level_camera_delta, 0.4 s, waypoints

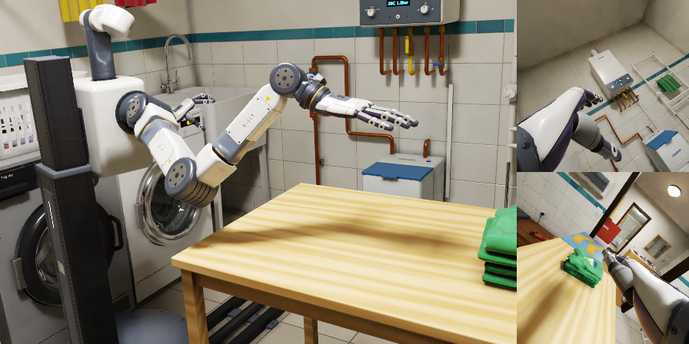R 214 287 1097, 34 93 -16, 81 -38 -45, 29, tips 56 103 74, 26 141 100, 5 153 102, -18 145 97, -39 120 88. L -224 374 2106, 78 41 47, -35 91 -21, 96, tips 15 12 123, 21 -103 125, 4 -106 125, -13 -107 121, -27 -101 104. Base. Camera 1314, -2 28 96, 100 7 0

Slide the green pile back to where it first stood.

R458492508499499501499t500500501i500499500m500500500r500500500l499503497 L500500500t500499501i500497499m500500500r500500500l499497498 B500500500
